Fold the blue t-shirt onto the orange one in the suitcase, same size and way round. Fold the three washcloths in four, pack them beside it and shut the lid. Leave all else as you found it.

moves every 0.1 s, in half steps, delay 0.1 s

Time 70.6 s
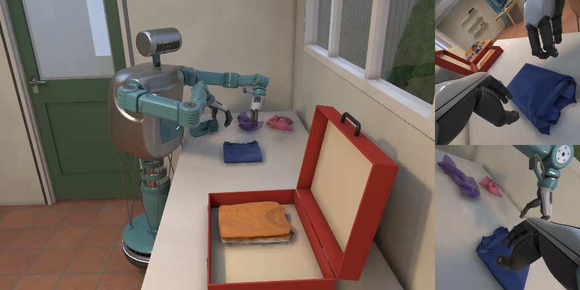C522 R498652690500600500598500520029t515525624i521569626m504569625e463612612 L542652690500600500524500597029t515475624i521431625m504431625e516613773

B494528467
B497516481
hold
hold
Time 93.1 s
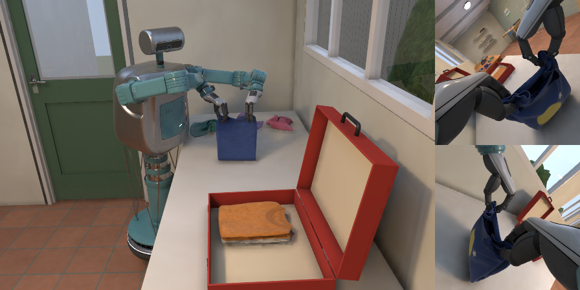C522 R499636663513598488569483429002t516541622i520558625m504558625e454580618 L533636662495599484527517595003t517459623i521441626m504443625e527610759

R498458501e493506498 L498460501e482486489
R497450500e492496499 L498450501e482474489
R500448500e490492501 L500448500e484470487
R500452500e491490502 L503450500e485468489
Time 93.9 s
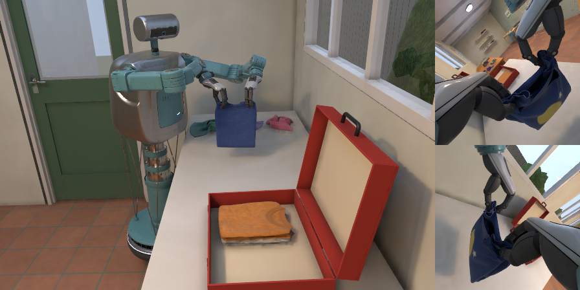C522 R499617663513598488569482430002t516541622i520558625m504558625e450576618 L533617662496598483527517595003t517459623i521441626m504443625e521598755

R499462498e490478503 L500460500e488466492
R499462498e490474503 L501460502e488466492
R500462500e491472505 L502462499e488466492
R500464500e491472505 L502462499e488466492
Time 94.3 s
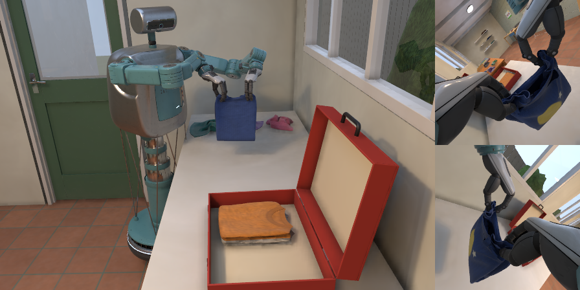C522 R499610663513598487569482430002t516541622i520558625m504558625e449572619 L533610662496598483527517595003t517459623i521441626m504443625e519593753

R500464500500500503500e491472505 L502464499e487468490
R502464499e491472505 L503462500e487468490
R502468499e491472502 L501468502e487470490
R500480500e491480502 L500480500e487480490
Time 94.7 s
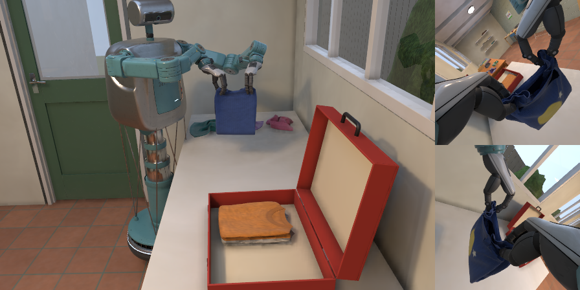C522 R499601663512598487569482430002t516541622i520558625m504558625e447564620 L533601662496598483527517595003t517459623i521441626m504443625e515584751

L502492499e491494492
Le498502494
hold
L503498500500500500500
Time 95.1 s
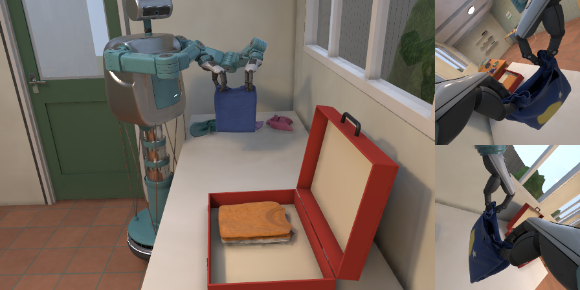C522 R499599663512598487569483429002t516541622i520558625m504558625e446563620 L533600662495598483527517595003t517459623i521441626m504443625e514584750

hold
hold
R500500500
hold
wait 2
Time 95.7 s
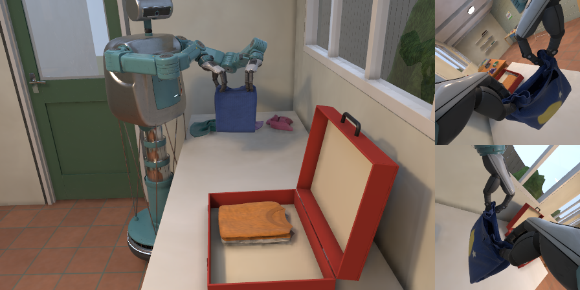C522 R499599663512598487569482430002t516541622i520558625m504558625e446563620 L533600662495598483527517595003t517459623i521441626m504443625e514584750

hold
R493500498500492500500e491492487 L495498507500492500500
R486500493500484500500e482484473 L488498513500484500500
R481500490500480500500e476476465 L480496517500480500500
R479500491500478500500e473468465 L479496518500478500500
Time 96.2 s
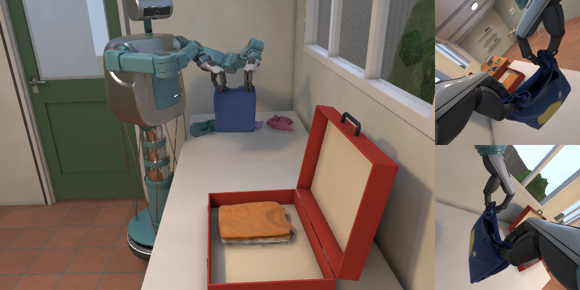C522 R497599662514598489575482436002t517541622i520558625m504558625e443560616 L531599664497598483518517597003t517459623i521441626m504443625e514586754

R479500491500476500500e469466463 L477498519500476500500
R478500490501474502500e465478462 L474500522500474500500
R480500488501472502500 L471500522500472500500
R480498488500472500500 L470498523500470500500
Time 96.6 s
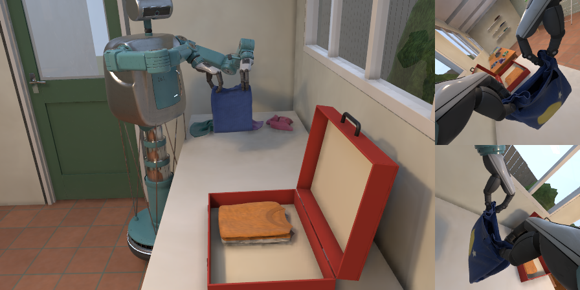C522 R493599660515598492586483451002t517541622i520558625m504558625e436555608 L526599668500599483500517599003t516459623i521441626m504443625e514589762

R478498487500470500500 L468498524500468500500m500508496
R480500488500468500500 L467498526500468500500
R480500488500468500500 L464498526500468500500
R480500488500468500500e450514466 L463498524500468500500m501508496
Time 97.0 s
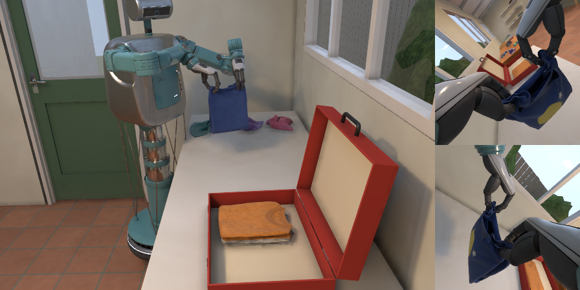C522 R489599658517598495594482472002t517541622i520558625m504557625e426556600 L519599673504598483478518596003t516459622i521441626m503443625e513591768

R482500489500468500500 L461500522501468502500
R484500487500468500500 L461500522501468502500
R485498489500468500500 L460498521500468500500
R485498492500470500500 L462498520500470500500
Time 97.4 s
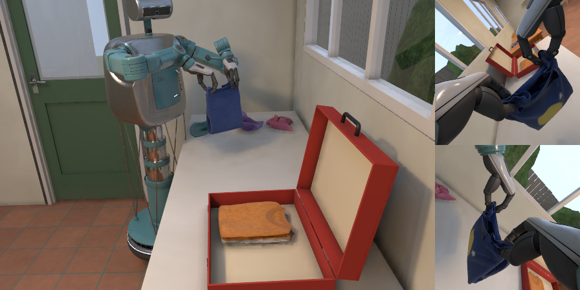C522 R485599656518598499598482491001t517541622i520558625m504557625e418558595 L512599677507598484459517589003t515459622i521441625m504442625e512593768

R488500492500472500500 L464500520500472500500
R491500492500474503500 L466500519500472500500
R491500492500476503500 L468500514500474500500
R492500494500476500500 L469498513503478500500
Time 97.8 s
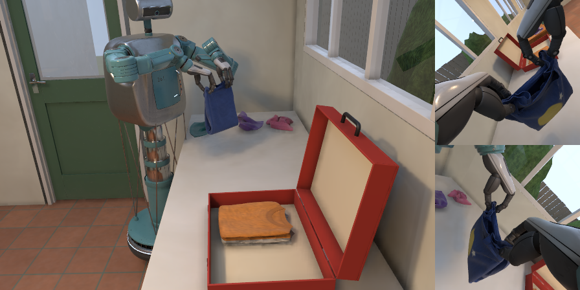C522 R483599655517598502598483511001t518541622i520558625m504557625e409559591 L504599681510598485441518579003t515459622i521441625m504442625e511594765

R493502495500478500500 L472498511503480500500e501494467
R495500494500482500500 L475500508500482500500e504490473
R496500495500490500500 L487500506500488500500e503492485
L495500504
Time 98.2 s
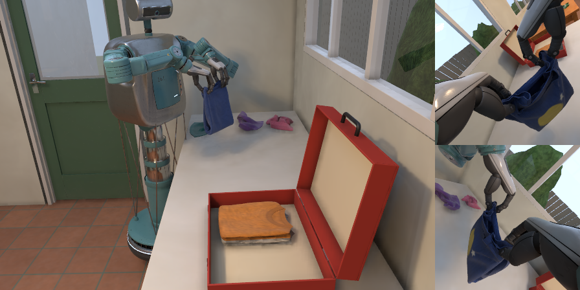C522 R481599654517598505595482526001t518541622i520558625m504557625e403559589 L499599683512598487430518569002t515459622i521441625m504442625e511594758

R502500499
hold
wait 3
B500499500
B501497501
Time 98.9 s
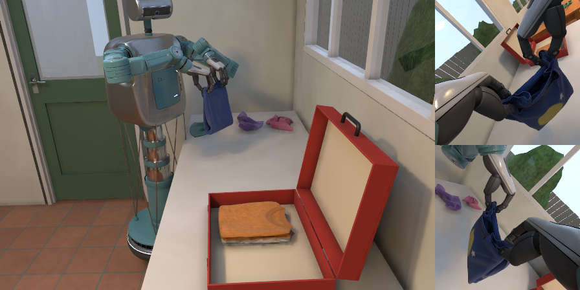C522 R481599654517598505595482526001t518541622i520558625m504557625e403559588 L499599684512598488430517569002t515459622i521441625m504442625e511593758

B502493503
B504487505
B506481507
B507476508
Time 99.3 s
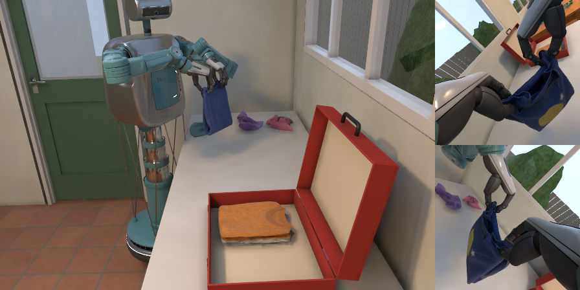C522 R481599651517598505595482527001t518541622i520558625m504557625e404559586 L498599681512598488429517568002t515459622i521441625m504442625e510593756

B508471510
B510466512
B512462514
B513458516
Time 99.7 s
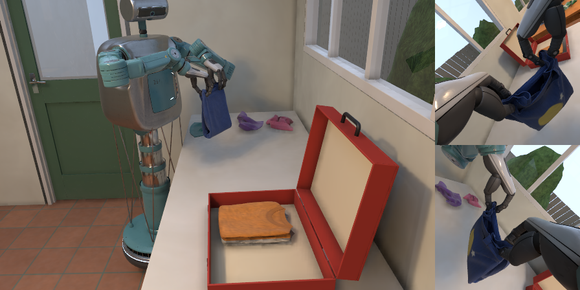C522 R480599638517598506593482531001t518541622i520558625m504557625e405559569 L496599668513598488427517566002t514459622i521441625m504442625e505593743

B514453517
B515449518
B517446519
B518443521
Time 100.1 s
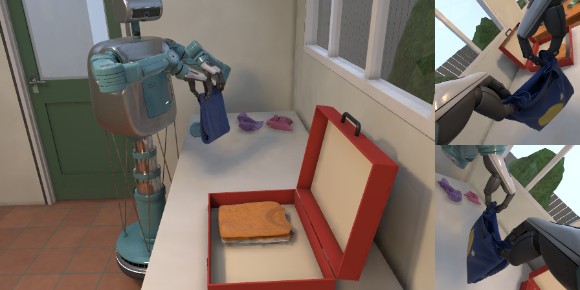C522 R479599620517598507592482536001t518541622i520558625m504557625e408559546 L493599651513598489423517561002t514459622i521441625m504442625e498593727

B519440522
B519437523
B520435524
B521433524
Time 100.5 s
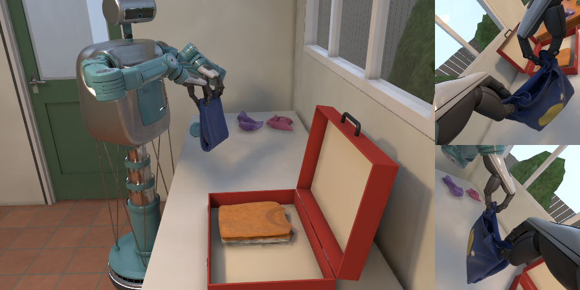C522 R479599600516598508589482541001t518541622i520558625m504557625e412559526 L492599632514598490419517557002t514459622i521441625m504442625e493593711

B522432524
B522431525
B522431526
B522430526
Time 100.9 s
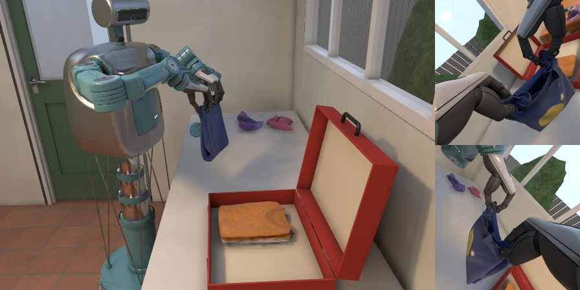C522 R482599572515598509585482549001t518541622i520558625m504557625e423559489 L492599605515598491415517549002t514459622i522441625m504442625e485593681

B521430525
B521431525
B521433525
B521434524
